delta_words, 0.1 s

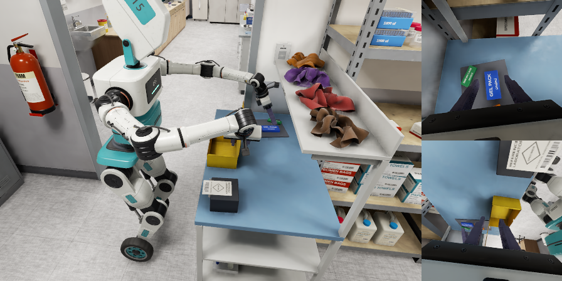R 132 596 815, 7 78 62, -99 0 11, 41. L 371 716 1219, 47 88 1, 2 0 -100, 74. Base. Camera 1621, 1 58 81, 100 -2 0

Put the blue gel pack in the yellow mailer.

R right 0 L down 20
